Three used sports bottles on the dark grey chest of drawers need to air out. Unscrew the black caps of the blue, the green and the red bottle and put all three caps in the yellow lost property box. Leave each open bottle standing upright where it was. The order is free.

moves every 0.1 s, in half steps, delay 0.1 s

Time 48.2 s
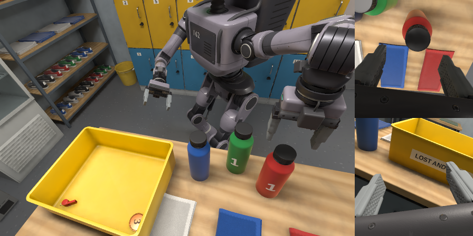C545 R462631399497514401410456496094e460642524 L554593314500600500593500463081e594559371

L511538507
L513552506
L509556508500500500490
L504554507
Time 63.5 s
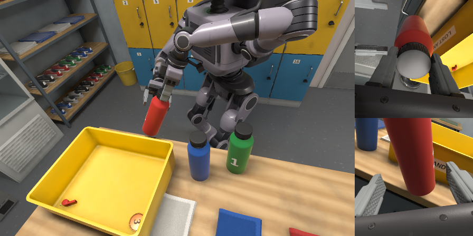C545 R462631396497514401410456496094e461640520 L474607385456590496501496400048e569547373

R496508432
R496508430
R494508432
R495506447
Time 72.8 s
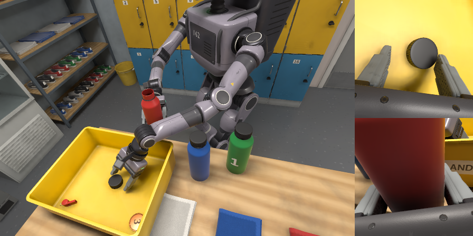C545 R462634375505517402400500495074e462626501 L428654327442577473432473568067e523612378

L502446506502500499500
L511424520504504499500
L518416536505510496506
L528412554507516496500
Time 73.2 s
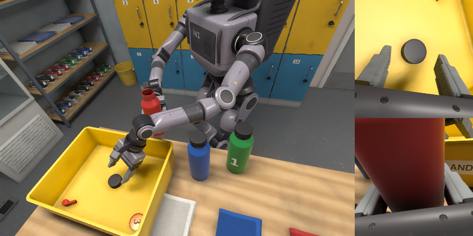C545 R462634375505517402400500495074e462626501 L431640330442578476434473570067e527609374

L534410571509520497500
L538410578509520497500
L540410582508522499500
L538412582505522503500
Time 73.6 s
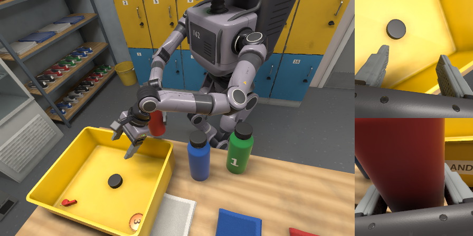C545 R462634375505517402400500495074e462626501 L438621346441580489444469577073e535606368

L540412584501522504500e522494489
L543414585497522505500e514492491
L547420584493520504500e515482489
L554428585487518500500e513474489
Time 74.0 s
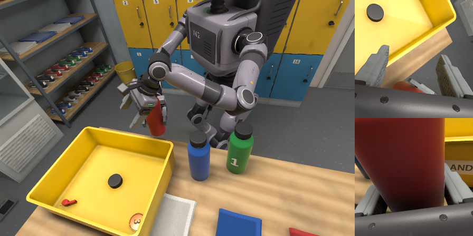C545 R462634375505517402400500495074e462626501 L447603364437577496458470585073e539604365

L560440585481518494500e506476494
L568458583473514488500e504470494
L568480572470510485500e510458492
Re502502499 L551502553473506484500e516458491
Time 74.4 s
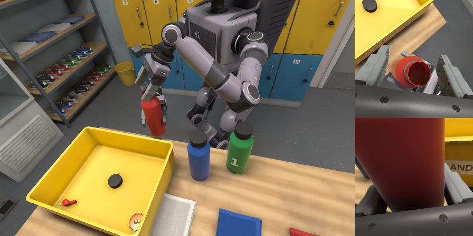C545 R462634375505517402400500495074e462626501 L461594381442580487465489593073e541597364

L527522531481504487500e509472495
R500502500 L499538511491502490500e502496499
L483538499e500508500
L480534496
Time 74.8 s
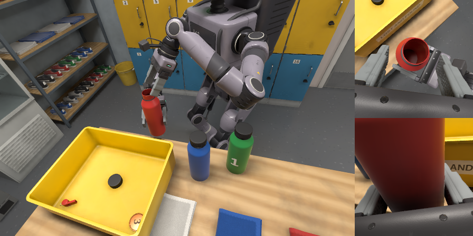C545 R462634375505517402400500495074e462626501 L463600384447582481466500594073e542595363

L485524494500500500493
L491510497
L497504499500502500493
hold
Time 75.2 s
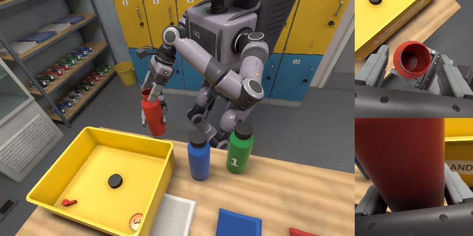C545 R462634375505517402400500495074e462627501 L461603383447583481467500594073e542596363

L500500500500500500500
L501498502500500500493
hold
L500500500500500500493
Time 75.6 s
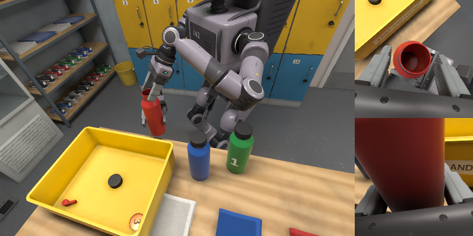C545 R462634375505517402400500495074e462627501 L461603384447583481467500594066e542596363

hold
L500500500500500500493
L500500500
L500500500500500500493
hold
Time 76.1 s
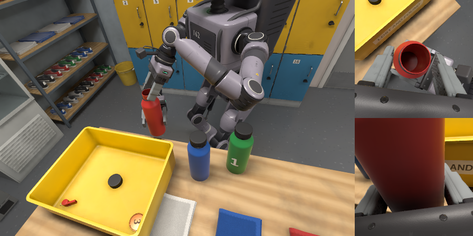C545 R462634375505517402400500495074e462627501 L461603383447583481467500594058e542596363

L500500500500500500493
hold
L500500500500500500493
hold
hold
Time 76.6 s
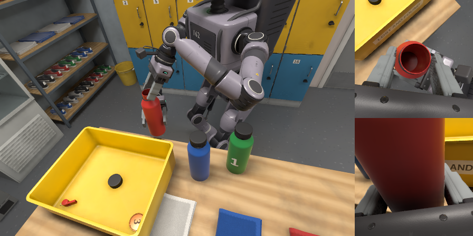C545 R462634375505517402400500495074e462627501 L461603383447583481467500594045e542596363

L500500500500500500493
hold
L500500500500500500493
hold
hold
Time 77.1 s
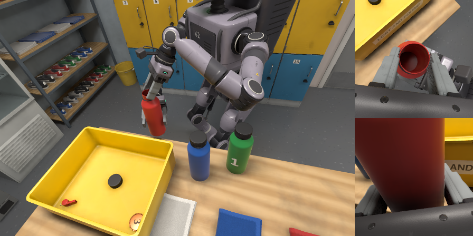C545 R462634375505517402400500495074e462627501 L460603383447583481467500594042e542596363

L500500500500500500493
L500500500500500500493
hold
hold
hold
hold
R500500500500500500520
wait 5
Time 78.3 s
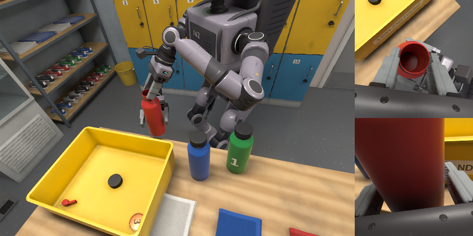C545 R462634375505517402400500495094e462627501 L461603383447583481467500594042e542596363

R500498506
R500496532
R499492559 L508498497500498500500
R497486579 L534498487501492497500
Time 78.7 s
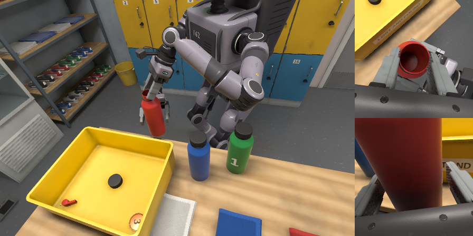C545 R461633381504517402400500495094e461632507 L461603383447583481466500594042e543596363

R498484583 L561498475503486495500
R500488570 L585498465502482493500e569484479
R499492549 L599498463503480489500e584476479
R501496523 L606498465503480489500e587478484
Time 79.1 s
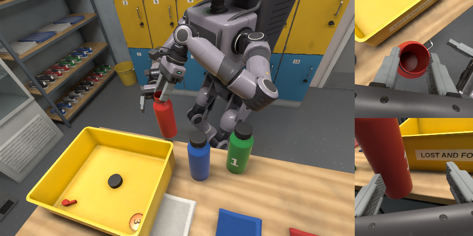C545 R461631396504517402400500496094e458638520 L478603377454586476455501589042e556594359

L608498469504480488500e592480493
L611496472504480488500e594482496
L611496474504480488500e594486503
L609498474504478488500
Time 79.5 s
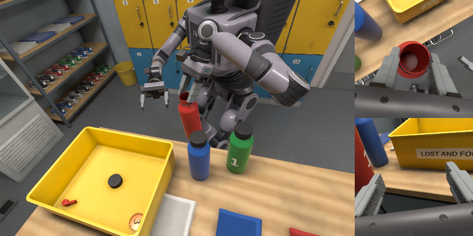C545 R461631396504517402400500495094e458638521 L501602371465590473443502582042e576590359

R500498500 L609498472504478488500
L609496472503478489500
L610498470503478489500
L607498467501478491500
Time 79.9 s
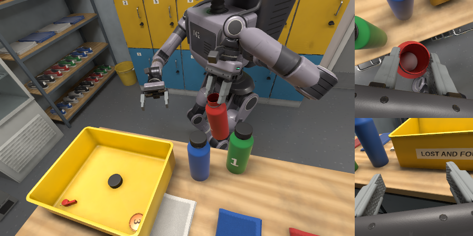C545 R461630396505517402400500495094e458638521 L524602365477593470431505572042e595589363

L605498461499476492500
L600498452498476494500
L593500444499474496500e590482563
L585502432496474499500e585462573
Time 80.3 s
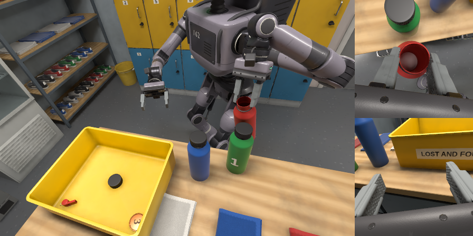C545 R461631396505517402400500495094e458638521 L545602355486593467419509558042e615587374

L573502421491474503500e570456572
L554502408488476508500e545464554
L534504400487478511500
L515508392484480516500
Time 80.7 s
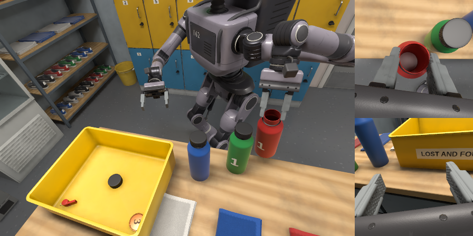C545 R461631396504517402400500495094e458638521 L557602337488590458410508542042e626580386

L501510394483482518500
L491512410486486515500
L488518432489490512500
L489524461
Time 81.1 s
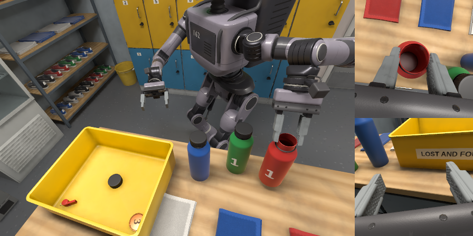C545 R461631396504517402400500495094e458638521 L557605318484584448405502532042e624581384

L492526484497498505500
L494522496499500503500
L497516499
hold
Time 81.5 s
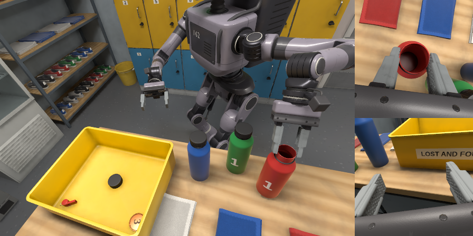C545 R461631396504517402400500495094e458638521 L556610315483583446405500531042e624581384

hold
hold
L499500503500500500533
hold
L500500500
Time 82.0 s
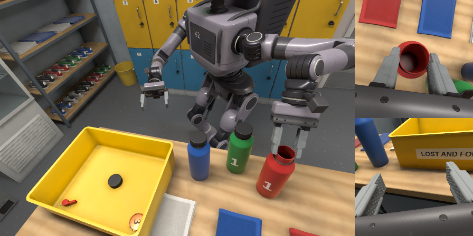C545 R461630396504517402400500495094e458638521 L556610315483583446405500531042e624581384

hold
hold
hold
R504500499501500502500 L501494502
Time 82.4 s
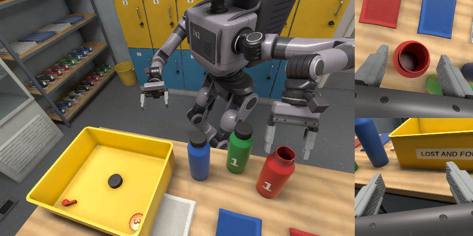C545 R461630396504517402400500495094e458638521 L556610315483583446405500531075e624581384

R518498496503496509500 L504476511
R536496494504494518500 L507456521499502498500
R550494492504492524500 L507448527499512492500e499504498
R558494489505490528500 L501452527501524483505
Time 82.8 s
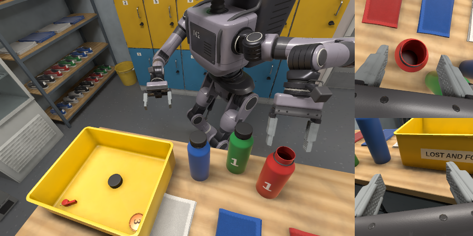C545 R467630395506520402401489492094e459638519 L557602319483583447406503534075e625581384

R561492486506490532500 L490468522499544471500
R561494488506490530500e502486474 L485486520499562460500
R559494489505490528500 L482496516499574454500
R552494491506490525500 L482500515501580451500
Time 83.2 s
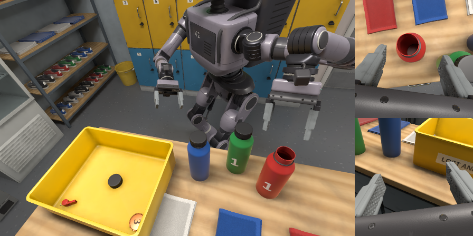C545 R480628393508525404407468484094e460635514 L555598323485587453431525569080e621580380

R540496493504492520500 L480502515501584453500
R528498495503494514500 L480500515503584457500e470510472
R514500497 L480500515501586460500e467514471
R504500499501498502500 L480500515502588461500e468508475
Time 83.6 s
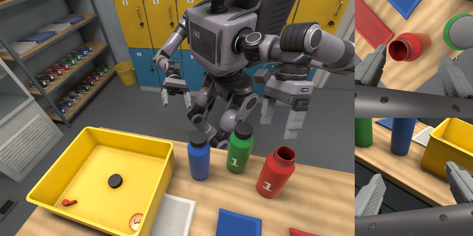C545 R486628392509528405412458479094e460634511 L551598327488592463494536593080e614582375

R500500500 L480500515503588463500e475492483
L482502515505588465500e480470492
L482500515506590466500e488452502
L482500515505590471500e491438511
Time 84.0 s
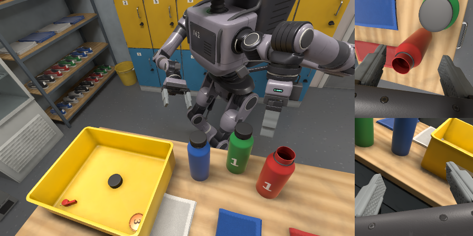C545 R486628392510529405412458479094e460633511 L547598330491596474560526576080e610576372

L480498517506592473500e490434516
L478498518506592475500e482442510
L478500516508592479500e476470497
L480500515511594482500e475476496
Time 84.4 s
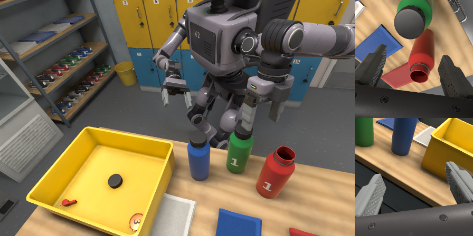C545 R486628392510528405412458479094e460633511 L542597333495598483597509521080e606565374

L482500515511594484500e475478496
L482498515510592486500e475482494
L482500515511590488500
L484500514510584491500
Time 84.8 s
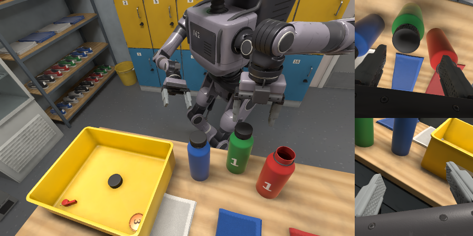C545 R486628392510528405412458479094e460633511 L538597337498600495590499456080e601561372

L487500511509566495500
L490500508508546497500
L495500504504524499500
hold
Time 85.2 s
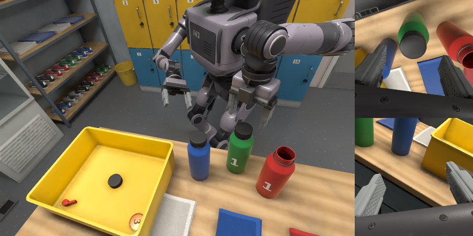C545 R486628392510529405412458479094e460633511 L536597338500600500568500427080e598561371

L500500500
hold
L500504500500500500491
L500520500
L500538500
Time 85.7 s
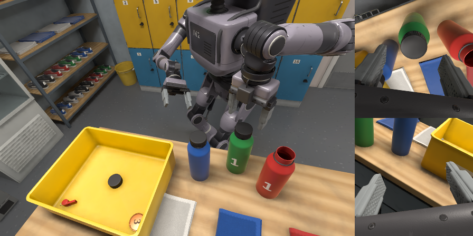C545 R486628392510528405412458479094e460633511 L536598338500600500567500426080e598562371

L502552499
L502552499
L500544500
L500530500
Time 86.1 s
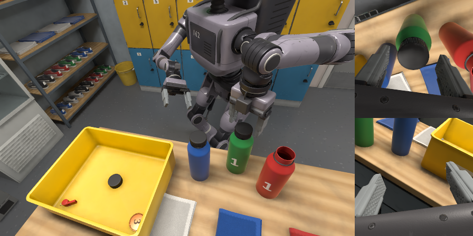C545 R486628392510529405412458479094e460633511 L536608338500600500567500426071e600569369

L500516500
hold
hold
L500498500500500500460
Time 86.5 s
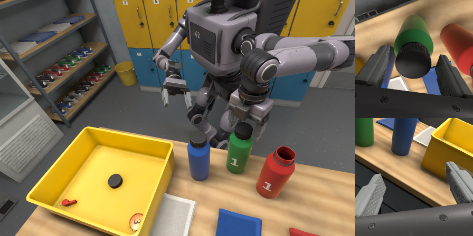C545 R486628392510528405412458479094e460633511 L536611338500600500567500426071e600570369

L500498500500500500460
L500500500500500500460
hold
L500500500500500500460
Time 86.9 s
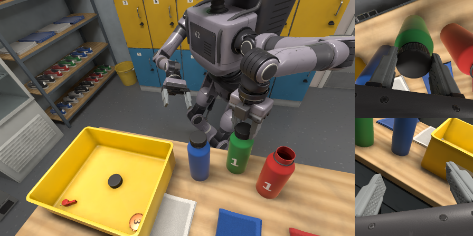C545 R486628392510528405412458479094e460633511 L536611338500600500567500426048e600570369

L500500500500500500490
L500500500500500500490
L500500500500500500490
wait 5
L500484500
L499470503
L494460508501502502500
L487462517499506504500
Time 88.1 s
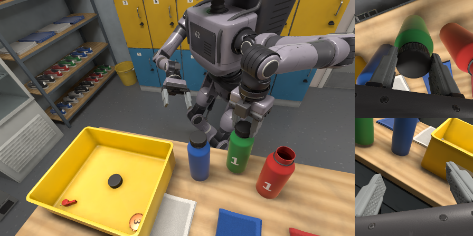C545 R486628392510528405412458479094e460633511 L536607339500600500567500426048e600567369

L473476532501514510500
L459490547501520516500
L448500559501524521500
L441504564499524522500
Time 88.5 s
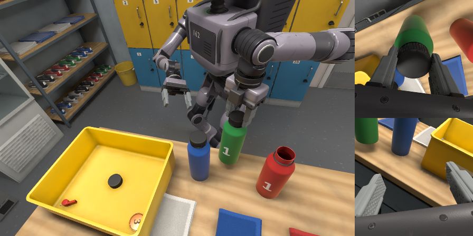C545 R486628392510529405412458479094e460633511 L529603346491600501558506419048e600568369

L437506565499526523500
L435506566497526524500
L435508564496526525500
L433506564496526525500
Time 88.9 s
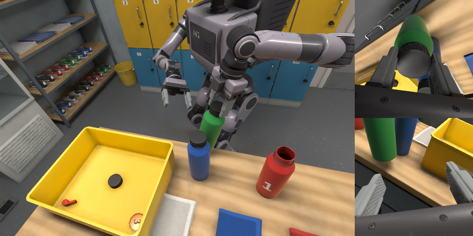C545 R486628392510529405412458479094e460633511 L516604360475597502541513410048e599569368

L435506564495526523500
L442506559494522521500
L454504547494518519500
L468502532496512514500
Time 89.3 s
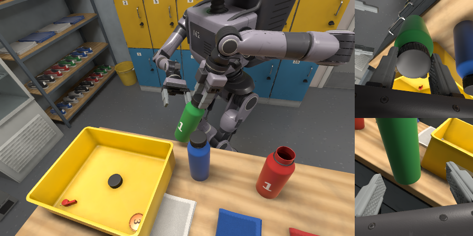C545 R486628392510528405412458479094e460633511 L503606373461592504522514403048e596566368

L484500516498506507500
hold
hold
hold
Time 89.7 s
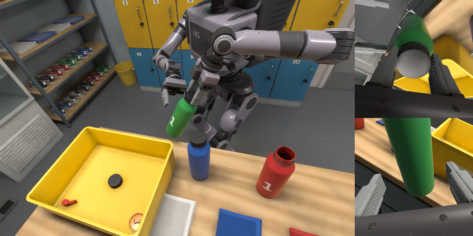C545 R486628392510528405412458479094e460633511 L500606376457590504518513402048e595565368

hold
L500500500
Re485482501
R500498500e473464501
Re468454500
R499500498e474456498
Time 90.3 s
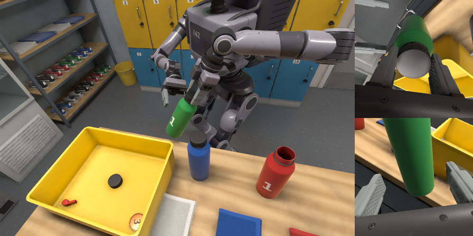C545 R486628392510529405412458479094e456627511 L500606376457590504518513402048e595565368

R503506484e491468484
R503510463
R505516446
R506518435
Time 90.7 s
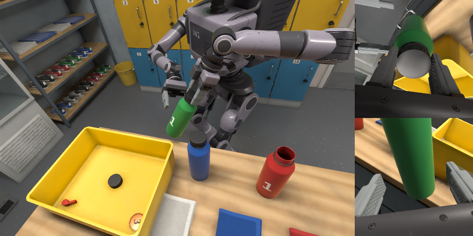C545 R487629387510528405412458479094e457623505 L500606376457590504518513402048e595565368

R507520432
R505518433
R503516446 L500500500501502502500
R502510461e523478467
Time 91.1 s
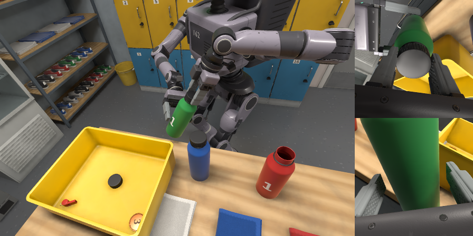C545 R488633372510529405412458478094e464619494 L500606376457590504518513402048e596566368

R501506478e512482479
Re504490492
hold
R500500500500500500460
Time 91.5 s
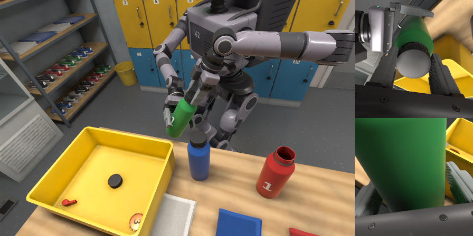C545 R489634369510529405412458478094e466617492 L500606376456590505517513402048e596566368

R500500500500500500460
R500500500500500500460
hold
hold
R500500500500500500460
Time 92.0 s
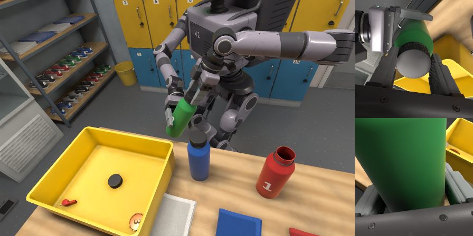C545 R489634369510529405412458478073e466617492 L500606376456590505517513402048e596566368

R500500500500500500490 L500498500500498500500
R500500500500500500490 L500498500504490501500
R500500500500500500490 L500498500510476499500
L499498498521456499500
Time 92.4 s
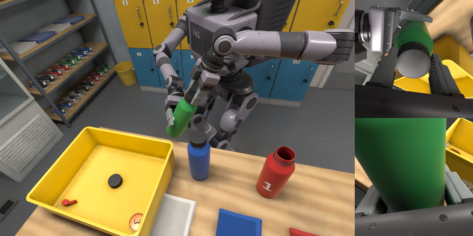C545 R489634369511529405412459477073e465615491 L500606376457590505523516404048e596565368

L497498499529440499500
L499498498537422498500
L499498498545406496500
L500498500549398496500
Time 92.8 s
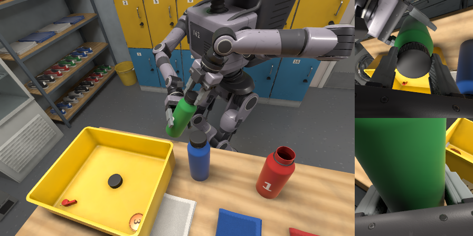C545 R489634368510529405412458478073e466616491 L500606376456590505568536436048e596562370

L500498500549398496500
L502498499549398496500
L502498499549400496500e502462525
L500498500549398496500
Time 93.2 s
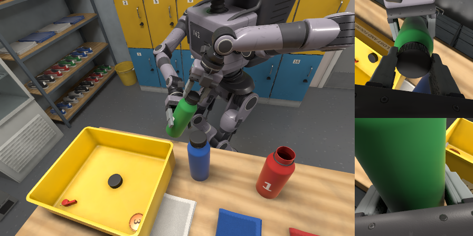C545 R489634368510529405412458478073e466617491 L500606376456590505589543513048e597556374

L500498500549398496500
L500498500549400496500
L502498499549400496500
L502498499549398496500e492450539
